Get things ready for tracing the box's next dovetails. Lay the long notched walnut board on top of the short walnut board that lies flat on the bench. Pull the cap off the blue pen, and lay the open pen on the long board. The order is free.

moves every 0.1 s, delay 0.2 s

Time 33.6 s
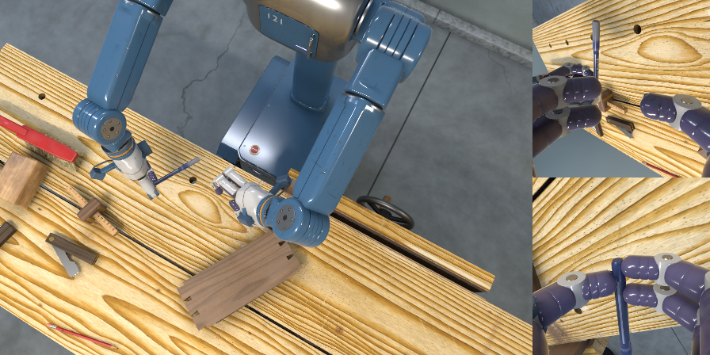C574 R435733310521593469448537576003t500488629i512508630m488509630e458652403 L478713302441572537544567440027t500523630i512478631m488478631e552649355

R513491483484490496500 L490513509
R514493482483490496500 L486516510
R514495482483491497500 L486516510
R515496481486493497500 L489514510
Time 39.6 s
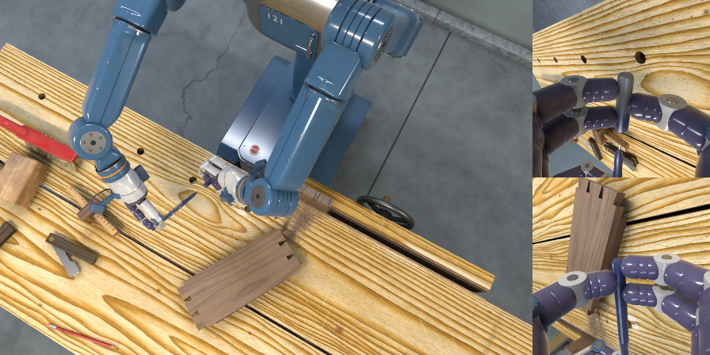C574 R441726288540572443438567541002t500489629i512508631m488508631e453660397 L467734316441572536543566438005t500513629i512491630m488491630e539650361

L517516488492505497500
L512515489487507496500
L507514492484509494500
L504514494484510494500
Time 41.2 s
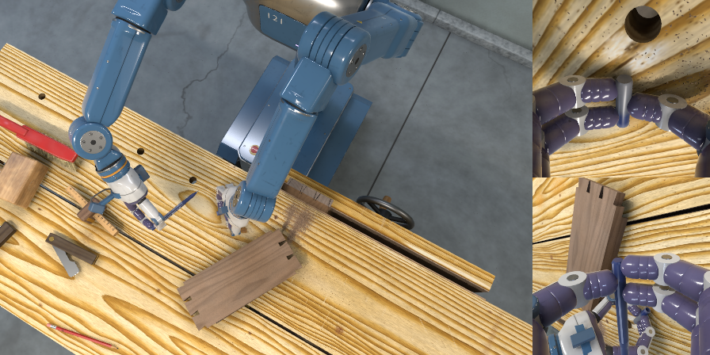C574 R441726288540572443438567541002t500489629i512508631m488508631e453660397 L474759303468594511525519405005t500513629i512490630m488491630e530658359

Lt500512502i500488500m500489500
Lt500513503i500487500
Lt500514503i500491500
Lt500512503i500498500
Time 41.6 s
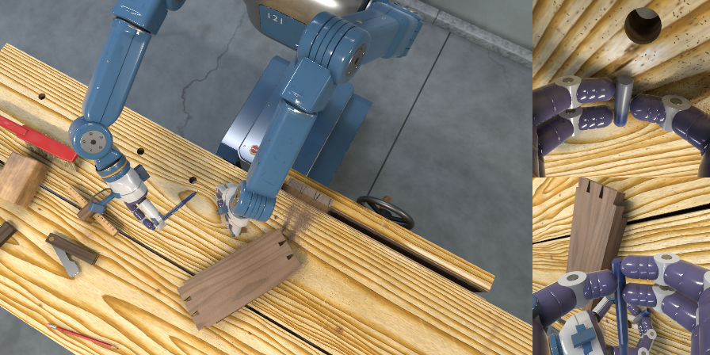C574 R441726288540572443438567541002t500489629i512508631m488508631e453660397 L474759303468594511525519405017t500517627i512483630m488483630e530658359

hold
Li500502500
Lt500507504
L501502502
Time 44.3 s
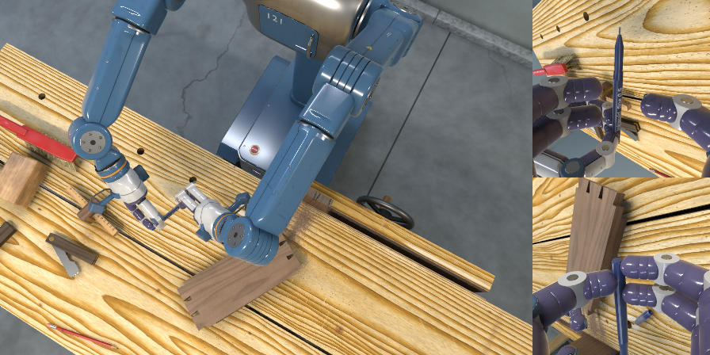C574 R441726288540572443438567541002t500489630i512508631m488508631e453660397 L458722296441572538541567438026t500523630i512479630m488479630e536665347

L495509511500500500500
L487517516
L485518516
L489514513500500500500
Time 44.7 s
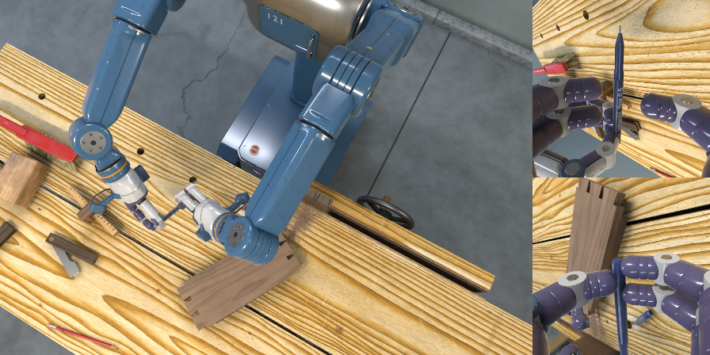C574 R441726288540572443438567541002t500489630i512508631m488508631e453660397 L457725298441572538541567438026t500523630i512479630m488479630e534665348

L495507509
hold
hold
Lt500496499i500504500m500505500
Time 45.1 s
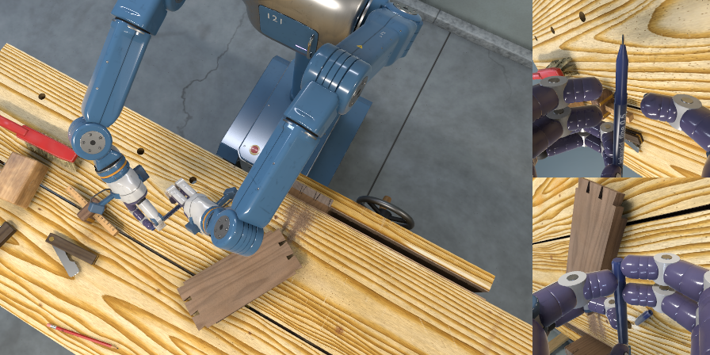C574 R441726288540572443438567541002t500489630i512508631m488508631e453660397 L452730301442572538541566438026t500523630i512479630m488479630e532666349

hold
Lt500496500i500504500
Lt500497500i500504500m500505500
Lt500497500i500504500m500505500
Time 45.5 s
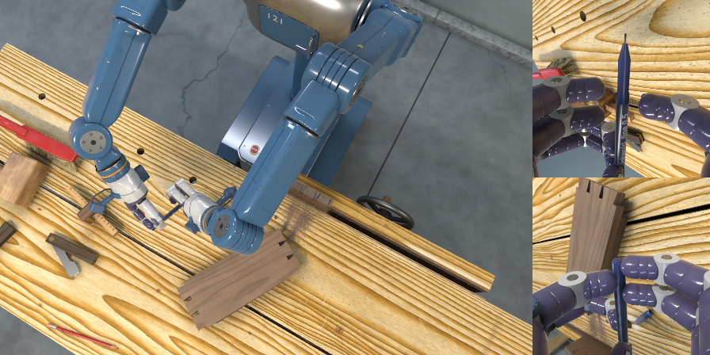C574 R441726288540572443438567541002t500489630i512508631m488508631e453660397 L452729301441572537541566438020t500520629i512482630m488482630e532666349

Lt500497500i500504500m500505500
Lt500497500i500504500m500505500
Lt500496500i500504500m500505500
Lt500496500i500504500m500505500
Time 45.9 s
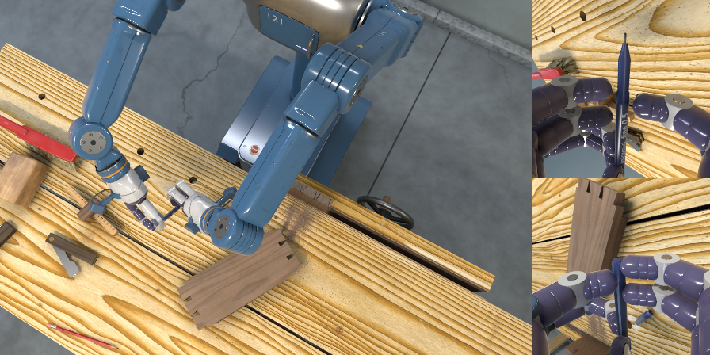C574 R441726288540572443438567541002t500489630i512508631m488508631e453660397 L452729301441572537541566438012t500516629i512486630m488488630e532666349

Lt500496500i500504500m500505500
Lt500501500i500504501m500499500
Li500505500
Lt500499499i500500499m500502499
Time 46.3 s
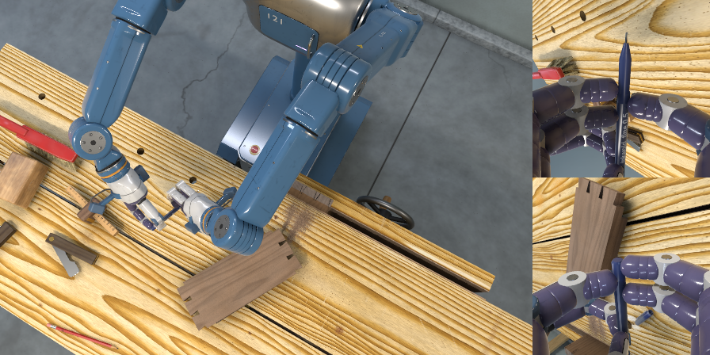C574 R441726288540572443438567541002t500489630i512508631m488508631e453660397 L452729301441572537541566438005t500513630i512491631m488491631e532666349

Lt500496498i500500499m500504499
Lt500494497i500501498m500505498
Lt500495498i500502499
hold
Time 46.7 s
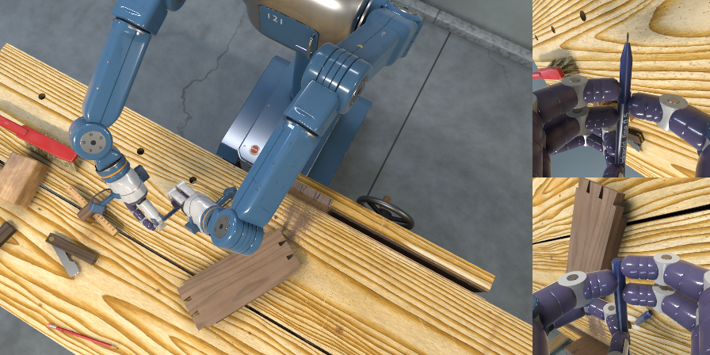C574 R441726288540572443438567541002t500489630i512508631m488508631e453660397 L452729301441572537541566438004t500513629i512492630m488491631e532666349

Li500503499
hold
Lm500505498
hold
Rt500506496i500494496m500494496 Lt500496498
Rt500502499i500498499m500498499 Li500503498m500505497
Rt500499500i500501500m500501500
Rt500497500i500503500m500503500
Rt500495500i500505500m500506500 Lt500495497
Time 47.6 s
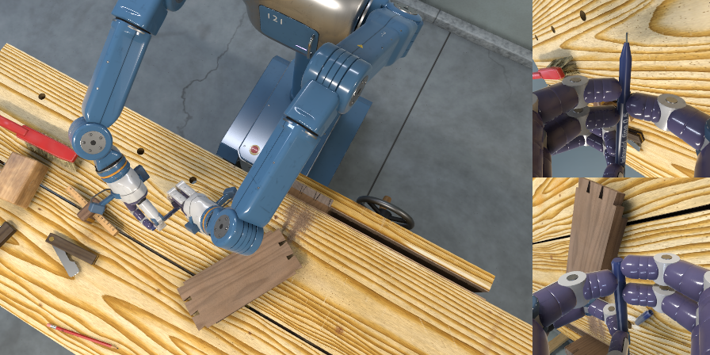C574 R441726288540572443438567541003t500488630i512508631m488508631e453660397 L452729301441572537541566438003t500512629i512492630m488492631e532666349

Rt500488500i500515500m500514500 Lm500505498
Ri500513500 Li500504498
hold
Lt500494497
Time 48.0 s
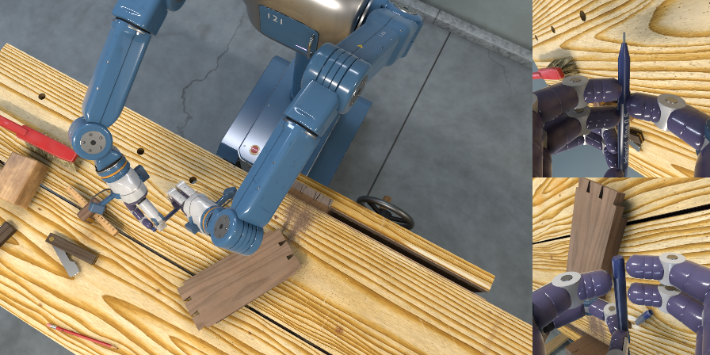C574 R441726288540572443438567541019t500480630i512517631m488517631e453660397 L452729301441572537541566438003t500512629i512492630m488493630e532666349

Ri500501500 Lm500505497
hold
hold
R501497504
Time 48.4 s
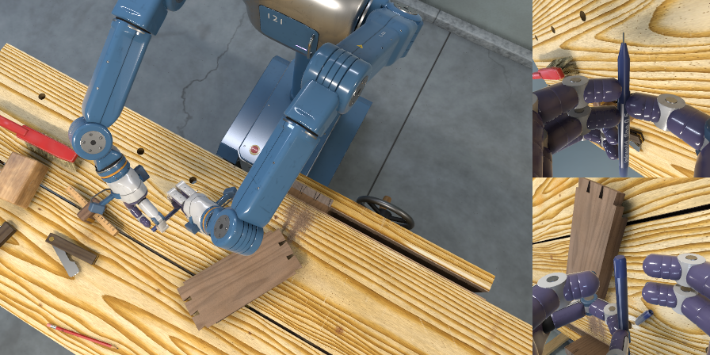C574 R441726288540572443438567541030t500475630i512523631m488523631e453660397 L452729301441572537541566438002t500512629i512492630m488493631e532666349

R497488511
R491478520
R486470527
R485467529 L505499504
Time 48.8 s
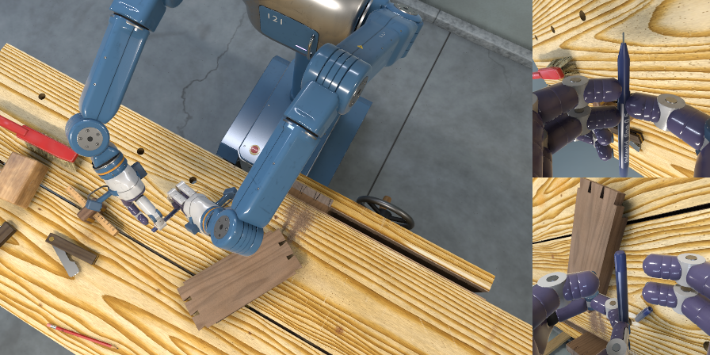C574 R439722291540572442438567541030t500475630i512523631m488523631e452657400 L452729300441572538541566438002t500512629i512492630m488493631e532666349

R485469527 L516499496498501498500
R487473524 L527499487496501495500
R490477519 L533501483493502490500
R493482515 L533503485490503486500
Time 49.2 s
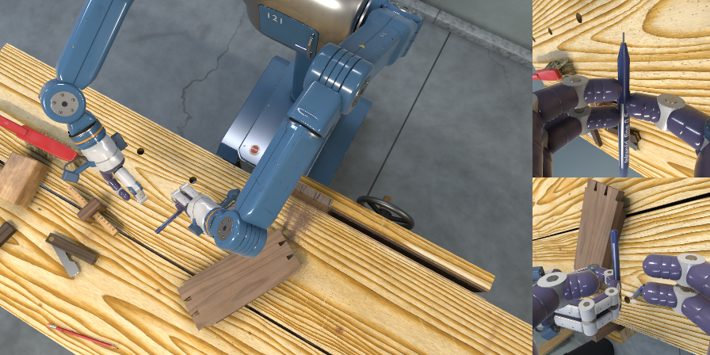C574 R432709301540571442439568541030t500475630i512523631m488523631e449650410 L457729297444575536543563435002t500512629i512492630m488493631e534665348

R496490510 L532506487489503485500
R499495506 L531508488489503484500
L531511488489503483500
L532513488490503483500
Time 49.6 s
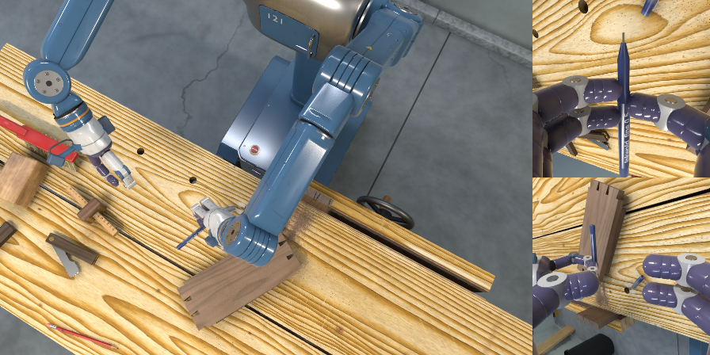C574 R429704305540571442438567541030t500475630i512523631m488523631e448648413 L470730288461589525550543425002t500512629i512492630m488493631e536665347

L532515489490504483500
L531517490490504483500
L530519490490504483500
L531522489490504483500
